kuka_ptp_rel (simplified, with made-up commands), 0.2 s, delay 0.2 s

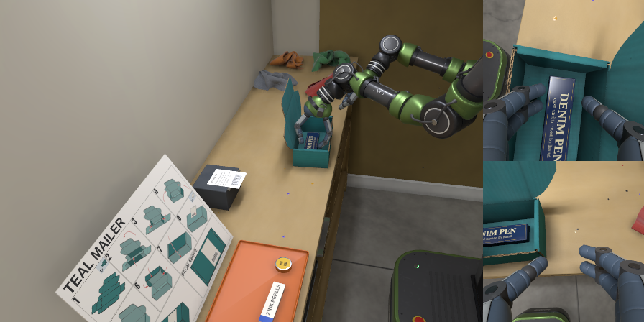R joints 14 -15 119 48 -81 61, 497 -220 966, 64 0 -77, 3 -100 3, 39, tips 0 -29 145, 12 27 146, -12 28 147. L joints -38 19 76 -49 -72 -136, 575 -4 924, 13 36 -92, 98 9 18, 46, tips 0 32 145, 12 -31 147, -12 -33 147. Torso joints 725. Base. Camera 388 1133 1674, 30 -76 -58, -95 -30 -10

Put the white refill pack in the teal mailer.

R: GRIP(39.0)
L: PTP_REL {A1 0.16, A2 -0.72, A3 4.04, A4 0.65, A5 -2.14, A6 -2.63}
L: GRIP(47.2)
